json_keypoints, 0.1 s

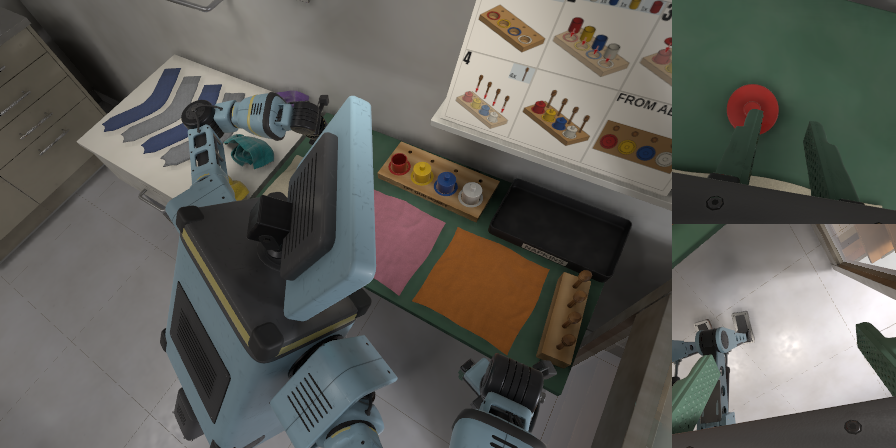R 298 -418 935, 0 0 -100, 0 -100 0, 110. L 490 374 865, 40 14 -90, 33 -94 0, 34. Base. Camera 108 -400 1813, 19 48 -85, 80 -58 -15
{"right": {"points": [298.3, -418.5, 1055.1, 298.5, -353.3, 935.2, 298.4, -483.3, 935.1]}, "left": {"points": [442.0, 357.1, 973.1, 499.4, 348.4, 864.6, 481.2, 399.6, 864.5]}, "base": [0.0, 0.0, 0.000]}

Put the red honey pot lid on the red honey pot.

{"right": {"points": [298.5, -418.5, 1055.0, 298.6, -353.5, 935.1, 298.5, -483.5, 935.0]}, "left": {"points": [439.6, 380.3, 962.7, 497.1, 371.9, 854.2, 478.4, 423.4, 854.1]}, "base": [-0.1, 0.0, 0.000]}
